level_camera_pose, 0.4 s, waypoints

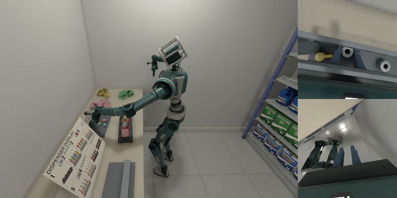R 81 602 1628, -1 100 0, 21 0 98, 22. L -497 857 963, -53 85 -1, -2 0 100, 34. Base. Camera 883, 2 50 87, 100 -4 0
R520651657499600500521500598022 L376714491447585499498500600034 B500500500

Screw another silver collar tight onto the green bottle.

L378712491447585499498500600025
